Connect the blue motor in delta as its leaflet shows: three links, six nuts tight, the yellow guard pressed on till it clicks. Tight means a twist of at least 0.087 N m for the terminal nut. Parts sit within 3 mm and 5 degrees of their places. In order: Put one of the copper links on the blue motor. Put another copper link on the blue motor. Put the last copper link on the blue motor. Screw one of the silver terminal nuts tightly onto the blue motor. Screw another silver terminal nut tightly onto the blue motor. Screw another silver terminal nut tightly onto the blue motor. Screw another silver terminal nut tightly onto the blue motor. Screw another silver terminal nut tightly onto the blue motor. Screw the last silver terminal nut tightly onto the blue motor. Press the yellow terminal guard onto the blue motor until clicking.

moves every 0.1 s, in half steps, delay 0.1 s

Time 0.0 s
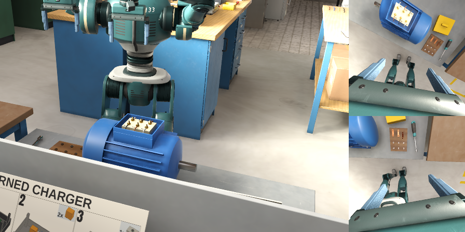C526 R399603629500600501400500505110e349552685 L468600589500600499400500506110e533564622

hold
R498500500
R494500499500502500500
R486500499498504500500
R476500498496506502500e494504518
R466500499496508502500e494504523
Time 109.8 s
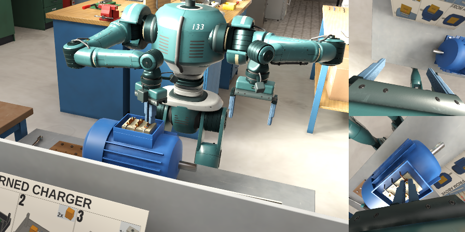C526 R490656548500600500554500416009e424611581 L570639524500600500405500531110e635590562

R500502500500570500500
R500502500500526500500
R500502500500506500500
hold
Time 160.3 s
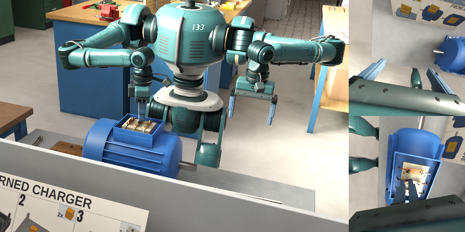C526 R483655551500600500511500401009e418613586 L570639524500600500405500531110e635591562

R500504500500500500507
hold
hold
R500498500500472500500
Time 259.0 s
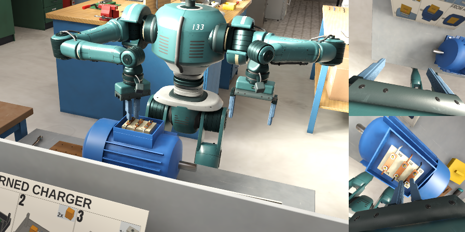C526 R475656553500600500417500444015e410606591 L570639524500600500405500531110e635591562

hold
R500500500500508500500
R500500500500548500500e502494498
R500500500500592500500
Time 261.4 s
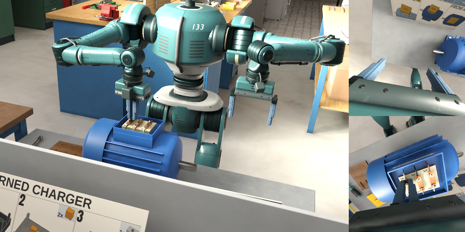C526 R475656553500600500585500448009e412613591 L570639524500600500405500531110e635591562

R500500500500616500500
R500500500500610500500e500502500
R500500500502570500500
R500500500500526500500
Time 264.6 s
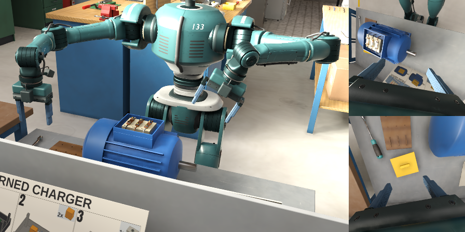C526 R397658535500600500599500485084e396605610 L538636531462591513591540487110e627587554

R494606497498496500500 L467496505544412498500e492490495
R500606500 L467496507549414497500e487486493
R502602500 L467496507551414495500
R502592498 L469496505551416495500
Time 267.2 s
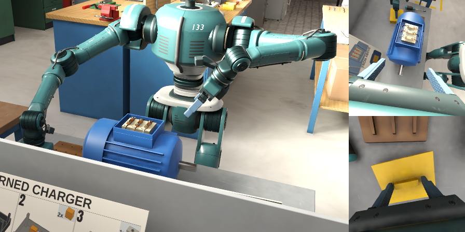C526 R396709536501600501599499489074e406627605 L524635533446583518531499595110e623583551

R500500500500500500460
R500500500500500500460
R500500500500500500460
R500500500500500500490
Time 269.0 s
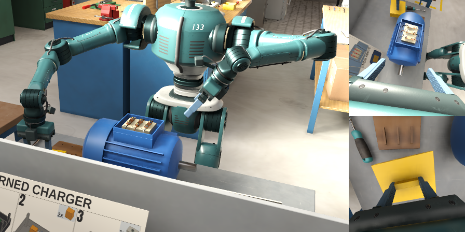C526 R397688539500600501599500488060e398618613 L524635533446582518531499595110e623583551

R509396527500506498500
R509394529500506498500e481454530
R513394527500506500500
R519396526500506500500
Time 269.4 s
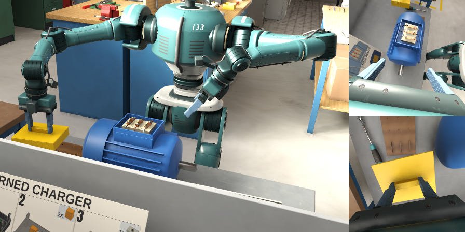C526 R399665545500600500599500484060e393608620 L524635533446583518531499595110e623584551

R536402524500506498500
R552410519500506498500
R573426511502506500500
R590444505502506500500
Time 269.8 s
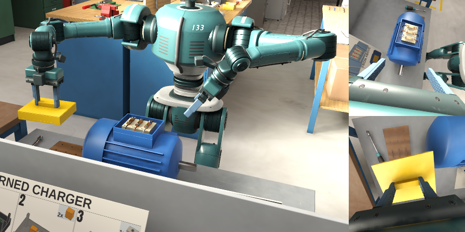C526 R406644551500600500598500480060e391602623 L524635533446583518531499595110e623584551

R603466498500506498500
R607482493500506498500
R610494489500504500500
R610500487500504500500
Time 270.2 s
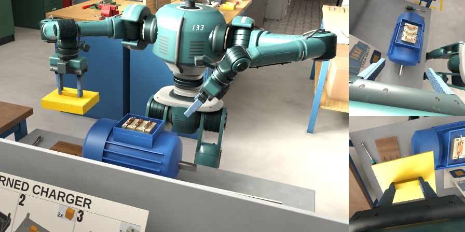C526 R427636551500600500597500475060e394600616 L524635533446583518531499595110e623584551

R610504489e530492441
R610502489498504498500e536474443
R608502489e542476438
R608502489500504500500e551488433
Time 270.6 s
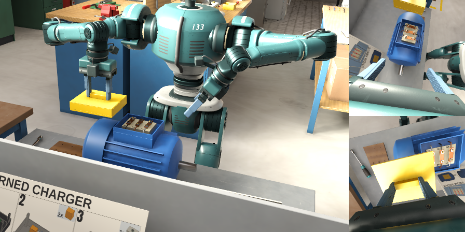C526 R451636549500600500596500472060e401597603 L524635533446583518531499595110e623583551

R610504489500504500500e557492433
R604504488498504498500e558496440
R583512490
R559522494500502500500
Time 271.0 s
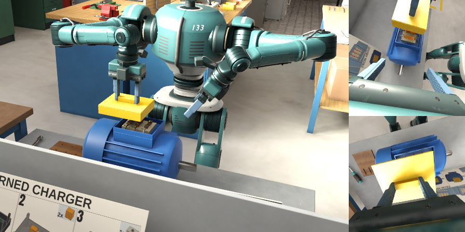C526 R476637546500600499595500469060e415595586 L524635533446583518531499595110e623583551

R530530499500502500500
R510528499
R500516500 L500500500
hold
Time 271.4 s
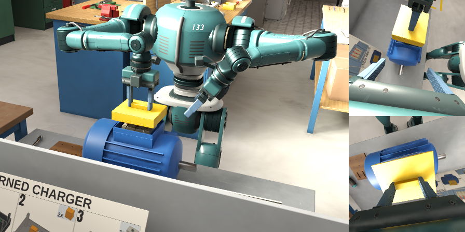C526 R482643546500600499595500468060e418598584 L524635533446583518531499595110e623583551

hold
hold
R502506502500500502500
R504512504500498504500
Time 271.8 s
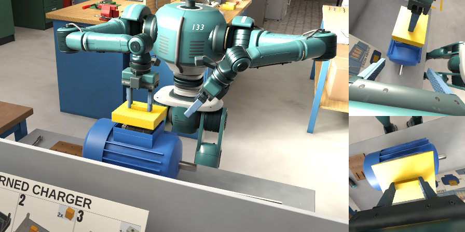C526 R482644546500600499595500468060e418598584 L524635533446583518531499595110e623583551

R505518507499498506500
R505520509499500508500
R503518506
R500512502
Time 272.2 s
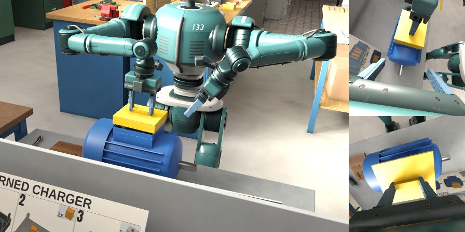C526 R483648547495600499595504469060e419599583 L524635533446583518531499595110e623583551

R496508500
R494502497
R492500495
R492498495
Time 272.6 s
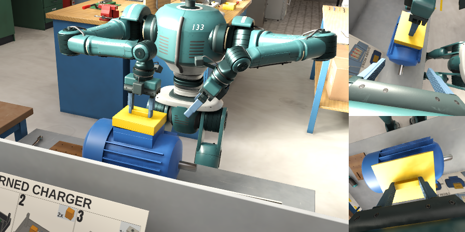C526 R482649547495600499595504469060e419600583 L524635533446583518531499595110e623583551

R494502497500500498500
R494504497502500496500
R494506497503500494500
R496506498503500494500
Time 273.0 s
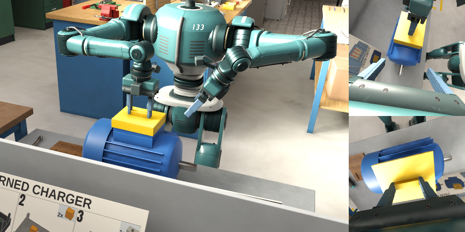C526 R481650547499600500595501470060e418601584 L524635533446582518531500595110e623583551

R498504498
R500502500
R500502500
hold
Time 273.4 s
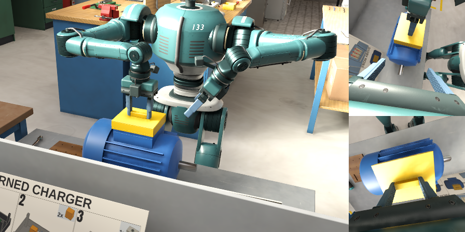C526 R481650547500600501595500470060e417602585 L524635533446583518531500595110e623583551

hold
R500506500
R500512500
R500518500
R500522500
R500526500
R500528500
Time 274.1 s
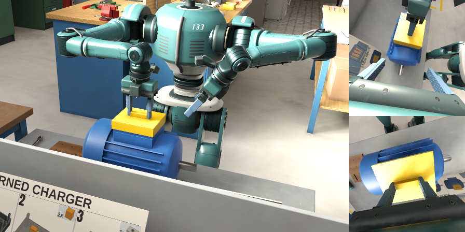C526 R481651547500600501595500470060e417602585 L524635533446583518531500595110e623583551

R498528500
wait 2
R498518500
R498508500
R500500500
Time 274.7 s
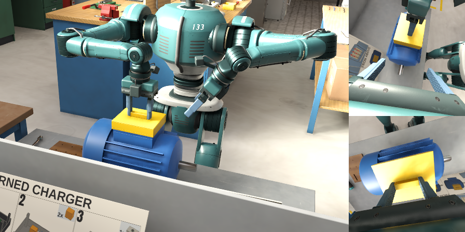C526 R481651547500600501595500470060e417602585 L524635533446583518531500595110e623583551

R500494498
hold
hold
hold
hold
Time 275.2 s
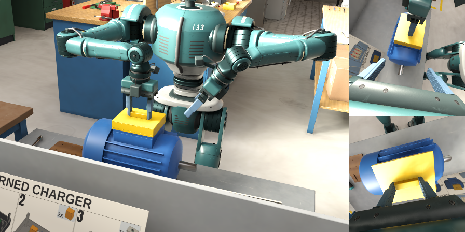C526 R481651547500600501595500470060e417602585 L524635533446583518531499595110e623583551

R498496500502500500516
hold
R500488500
R502474502
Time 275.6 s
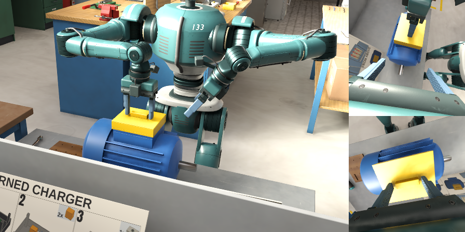C526 R481649546500600502595500470076e417601585 L524635533446583518531499595110e623583551

R505450511
R510430523
R516428542500500500500
R519438552e497442508
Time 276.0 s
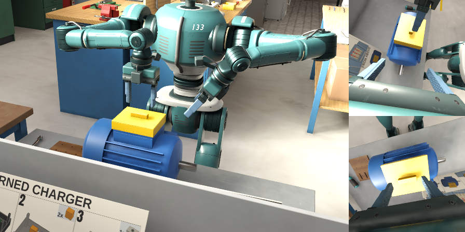C526 R483638550500600501595500469076e417597584 L524635533446583518531499595110e623583551

R514456544e499446508
R509474529e495470508
R505488513e502492500
Re500498500
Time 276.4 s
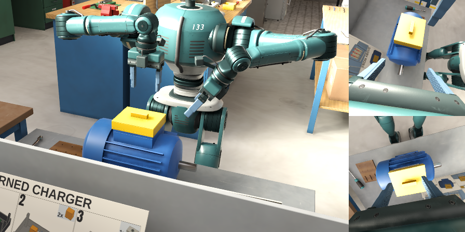C526 R485630558500600501595500469076e417587586 L524635533446582518531500595110e623583551

R500500500
hold
hold
hold
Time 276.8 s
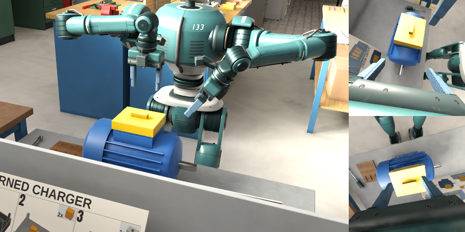C526 R485629558500600502595500469076e417587586 L524635533446583518531499595110e623583551

hold
hold
hold
hold
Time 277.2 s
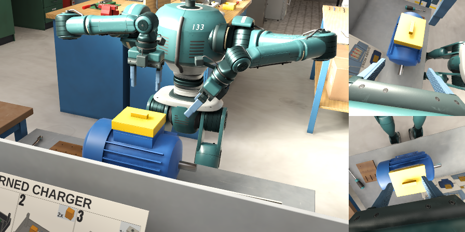C526 R485629558500600502595500469076e417587586 L524635533446583518531499595110e623583551

done
